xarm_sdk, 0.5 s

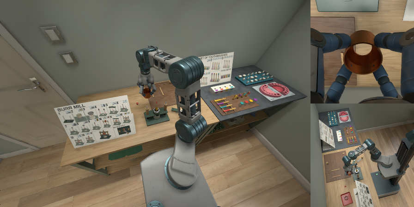R 568 56 1040, 1 0 -100, 69 72 1, 54, tips 0 -36 157, 38 0 157, 0 37 157, -35 0 157. Base. Head -15 50. Camera 15 143 1562, 62 -17 -76, -26 -97 0
arm.set_servo_cartesian([568.3, 56.2, 1040.4, 179.7, 0.3, 136.0])
arm.set_gripper_position(286)
arm.move_thumb(0.0, -36.2, 157.4)
arm.move_index(37.7, 0.0, 157.2)
arm.move_middle(0.0, 36.7, 157.2)
arm.move_ring(-35.4, 0.0, 157.2)
base.move(0.0, 0.0, 0.0)
head.move(-15.1, 49.9)

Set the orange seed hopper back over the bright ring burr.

arm.set_servo_cartesian([479.4, 13.0, 1071.5, 180.0, 0.0, 136.0])
arm.set_gripper_position(208)
arm.move_thumb(0.0, -28.9, 155.2)
arm.move_index(25.9, 0.0, 153.6)
arm.move_middle(0.0, 24.5, 153.2)
arm.move_ring(-23.9, 0.0, 153.5)
base.move(0.1, 0.0, 0.0)
